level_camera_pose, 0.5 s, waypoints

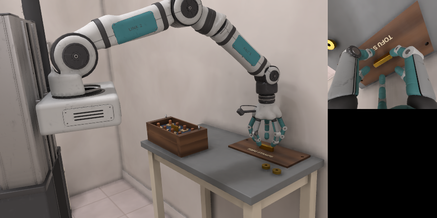R 363 413 1064, 0 100 0, 83 0 55, 68, tips 0 -42 147, 40 -13 147, 25 35 147, -25 34 146, -40 -13 146. Base. Camera 463, -2 24 97, 100 8 0
R591603516500600500583500555068t500500500i500500500m500500500r500500500l500500500 B500500500

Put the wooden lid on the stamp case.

R591604516500600500583500555068
